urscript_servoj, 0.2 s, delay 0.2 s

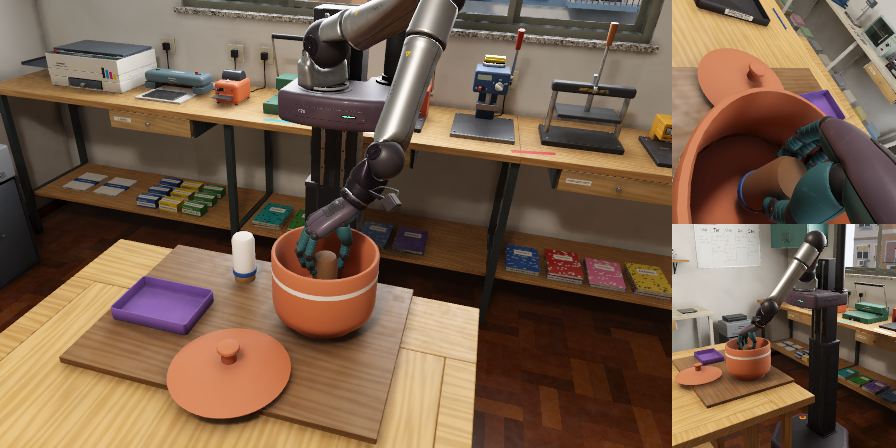R joints -59 65 -37 99 -8 25 104, 509 140 146, 0 0 -100, 56 -83 0, 42, tips 15 19 125, 21 75 125, 4 76 126, -12 70 121, -27 71 109. Torso joints 926. Base. Camera 1334 357 717, -85 -21 -49, -26 97 4
servoj([-1.0364, 1.1382, -0.6444, 1.7363, -0.1464, 0.4422, 1.8167])
rq_move(144)
set_thumb([0.015, 0.019, 0.125])
set_index([0.021, 0.075, 0.125])
set_middle([0.004, 0.076, 0.126])
set_ring([-0.012, 0.070, 0.121])
set_little([-0.027, 0.071, 0.109])
set_torso([0.926])
set_base([0.000, 0.000, 0.0000])

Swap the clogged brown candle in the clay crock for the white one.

servoj([-1.0192, 1.1605, -0.7804, 2.0125, -0.5595, -0.5088, 1.3545])
rq_move(184)
set_thumb([0.017, 0.051, 0.115])
set_index([0.020, 0.057, 0.121])
set_middle([0.004, 0.065, 0.123])
set_torso([0.925])
set_base([0.000, 0.000, -0.0003])
